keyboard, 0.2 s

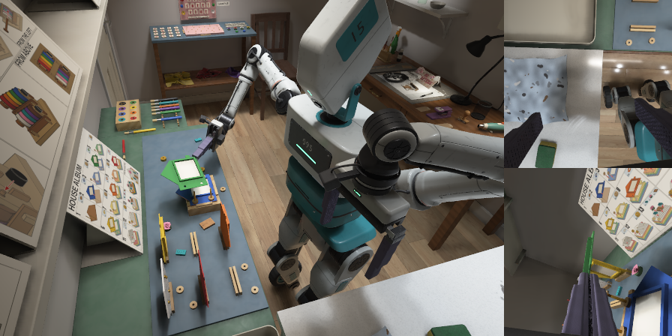R -191 738 915, -38 1 -93, -21 97 10, 1. L 203 509 368, 0 100 0, -45 0 89, 128. Base. Camera 912, 2 65 76, 100 -3 0

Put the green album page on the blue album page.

R> d19 f21 w10 k4 e5 l6 x1
